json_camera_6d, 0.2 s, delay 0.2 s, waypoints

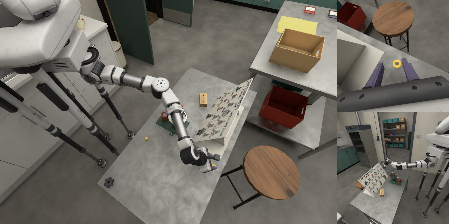R 235 267 831, 65 36 67, 12 83 -55, 46. Base. Camera 928, -5 -54 -84
{"arm": {"position": [0.235, 0.267, 0.831], "rotation": [0.754, -0.436, -0.491, 0.119, 0.826, -0.551], "gripper": 0.046}, "base": [0.000, 0.000, 0.000]}

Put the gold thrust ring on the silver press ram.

{"arm": {"position": [0.254, 0.288, 0.850], "rotation": [0.741, -0.499, -0.450, 0.213, 0.810, -0.547], "gripper": 0.046}, "base": [0.000, -0.001, 0.000]}
